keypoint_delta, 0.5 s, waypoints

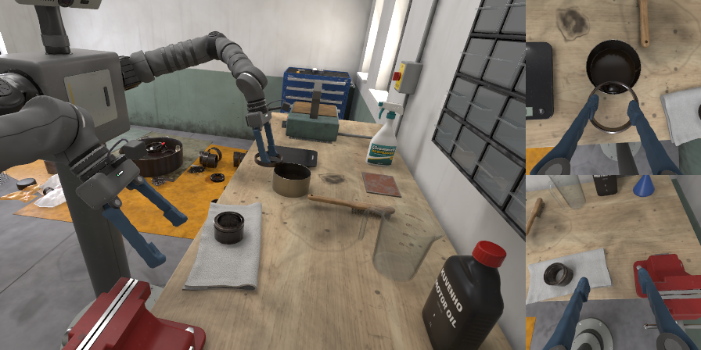R -155 360 415, 61 79 -5, -9 0 -100, 96. L 45 408 909, 28 95 -11, -37 0 -93, 58. Camera 520, 3 47 88, 100 -6 0

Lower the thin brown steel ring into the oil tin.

R500500500500500500500500500 L585502477495500482507500519
